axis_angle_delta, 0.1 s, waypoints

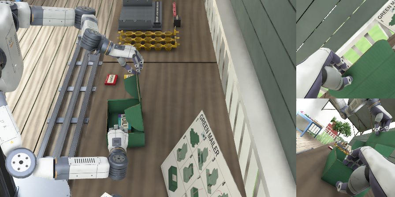R 488 -216 64, 3 69 -72, 2 72 69, 47, tips 15 16 124, 21 78 125, 4 78 125, -13 78 121, -28 80 109. L 598 -48 283, 45 -2 -89, -87 24 -44, 4, tips 15 -34 125, 22 -54 126, 4 -53 125, -13 -52 122, -28 -54 110. Base. Camera 513 -1394 1135, 8 80 -59, 99 -11 -1

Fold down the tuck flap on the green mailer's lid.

right position: -0.1 0.0 -1.2; rotation: -0.92 0.39 -0.04 2.0; gripper: 3.2; thumb: 0.0 -0.1 0.0; index: -0.1 -1.1 -0.1; middle: 0.0 -1.1 -0.2; ring: 0.0 0.0 0.0; little: 0.0 -0.1 0.0
left position: -3.4 0.2 -1.0; rotation: 0.00 -1.00 0.00 6.0; gripper: 0.0; thumb: 0.1 -1.1 -0.3; index: -0.1 0.6 -0.3; middle: 0.0 0.0 -0.1; ring: 0.0 0.3 0.0; little: 0.1 0.3 0.0
base: 0.0 0.0 0.0
